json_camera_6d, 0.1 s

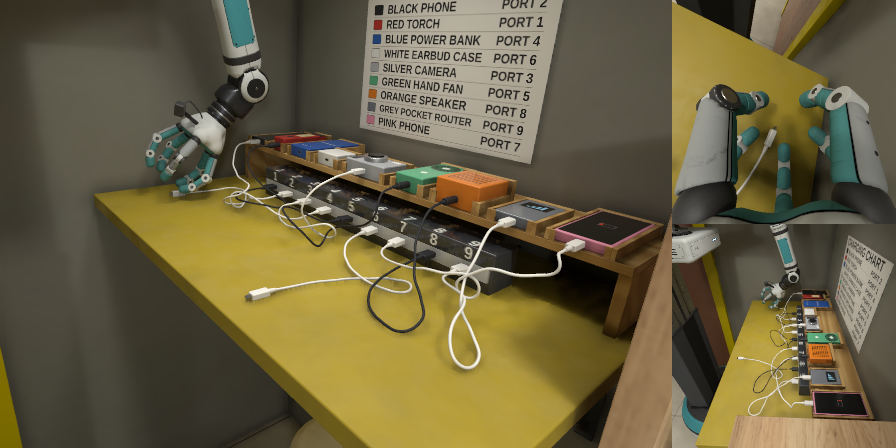R -348 -104 972, -65 76 -3, -20 -14 97, 67, tips 0 -41 147, 40 -12 147, 24 33 146, -25 34 146, -40 -13 146. Base. Camera 300, 5 -94 -34
{"arm": {"position": [-0.348, -0.104, 0.972], "rotation": [-0.732, -0.636, -0.244, -0.205, -0.137, 0.969], "gripper": 0.067, "thumb": [0.000, -0.041, 0.147], "index": [0.040, -0.012, 0.147], "middle": [0.024, 0.033, 0.146], "ring": [-0.025, 0.034, 0.146], "little": [-0.040, -0.013, 0.146]}, "base": [0.000, 0.000, 0.000]}

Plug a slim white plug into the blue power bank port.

{"arm": {"position": [-0.347, -0.113, 0.981], "rotation": [-0.726, -0.642, -0.245, -0.206, -0.136, 0.969], "gripper": 0.067, "thumb": [0.000, -0.041, 0.147], "index": [0.040, -0.012, 0.147], "middle": [0.025, 0.033, 0.146], "ring": [-0.024, 0.034, 0.146], "little": [-0.040, -0.013, 0.146]}, "base": [0.000, 0.000, 0.000]}
